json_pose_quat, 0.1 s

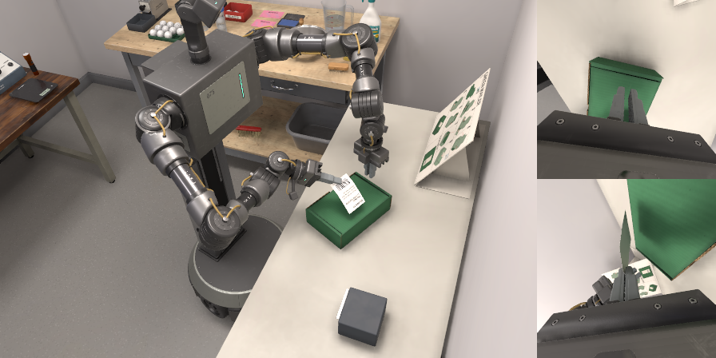R 534 42 175, 78 49 -38, -49 10 -87, 0. L 591 160 143, 2 -1 -100, 98 -21 2, 9. Base. Camera 1085 -848 1292, -48 50 -72, 79 61 -11
{"right": {"position": [0.534, 0.042, 0.175], "rotation": [0.527, -0.645, 0.524, -0.177], "gripper": 0.000}, "left": {"position": [0.591, 0.160, 0.143], "rotation": [0.009, 0.779, 0.627, 0.005], "gripper": 0.009}, "base": [0.000, 0.000, 0.000]}

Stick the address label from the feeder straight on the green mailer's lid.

{"right": {"position": [0.537, 0.041, 0.161], "rotation": [0.526, -0.643, 0.527, -0.179]}, "left": {"gripper": 0.010}}
